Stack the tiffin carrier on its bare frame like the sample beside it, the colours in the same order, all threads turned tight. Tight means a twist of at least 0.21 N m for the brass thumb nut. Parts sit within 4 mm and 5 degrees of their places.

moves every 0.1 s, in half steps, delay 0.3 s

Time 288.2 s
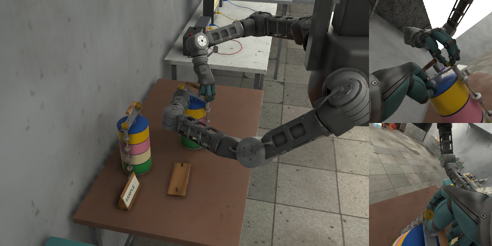C536 R525715595500600500526500403029t515525624i524569625m506569625r490540566e588666669 L503725595511573567486568428000t514454620i524451625m506447627r490459563e559702488

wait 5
R504502501502502500500t500504500i500496500m500495500
hold
Rt500504500i500496500m500498500
R502502500500502500500t500504500i500501500m500501499
Rt501500500i500499500m500498499
R502502500500510500500t501506498i499496499m500494498r500500499
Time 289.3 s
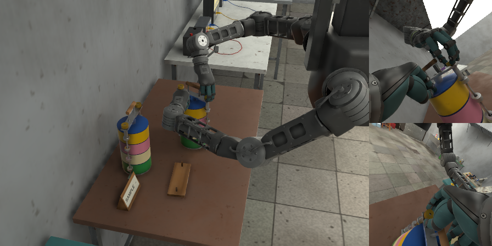C536 R526715595500600501525501403023t515528624i524566625m506567626r490540566e588666669 L503725595511573567486568428000t514454620i524451625m506447627r490459563e559702488

R502502498500544500500t501511497i499491498m500490498r500500497
R504502501500580500500t501515496i499490498m499490497
R504502501500594502500i499491497r500500497
R504502501500594502500t501514496r500500497
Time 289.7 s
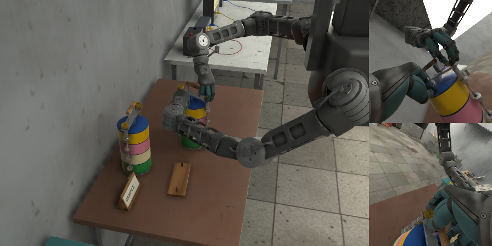C536 R525715595500600501512501401021t515530624i524566625m506566625r490540565e591666671 L503725595511573567486568428000t514454620i524451625m506447627r490459563e559702488

R502502500500590500500m500492497
R502500498500586500500r500500497
R502500498500574502500
R502500500498544502500r500501497
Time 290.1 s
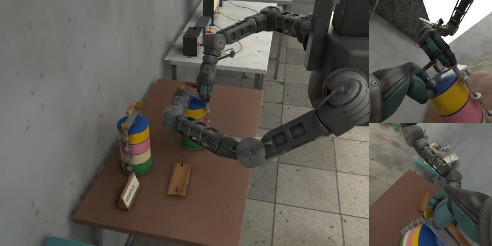C536 R526715595500600502448501415019t515531624i525565625m505565625r490540561e603662676 L503725595511573567486568428000t514454620i524451625m506447627r490459563e559702488

R502500500498516502500
hold
Rr500501498
hold
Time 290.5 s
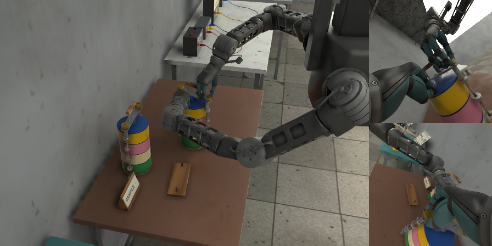C536 R526715595500600501421500438019t515531624i525565625m506565625r490541558e605661677 L503725595511573567486568428000t514454620i524451625m506447627r490459563e559702488

hold
R500500500500496500500t501510497i498494498m500495498r500501500
R500500500500484498500t500503499i500498499m500498499r500500501
R502500500500458498500t500499500i500501500m500501500
R502502498500434500500t499497500i500503500m500503500
R502502498500420500500
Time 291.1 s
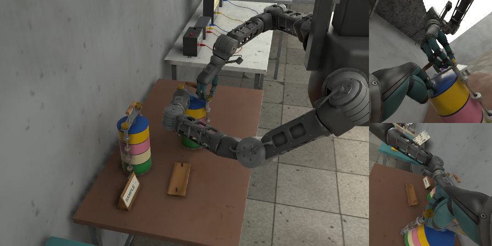C536 R526715595499600501423500436020t515530624i524565625m506565625r490542556e605661677 L503725595511573567486568428000t514454620i524451625m506447627r490459563e559702488

R503500496500412498500i500501500m500502500
R502500498500406500500t500499500i500499500r500499501
R502502498500402500500t500499500i500499500r500499504
R504502499500414500500i499500500r500499505 L505530495
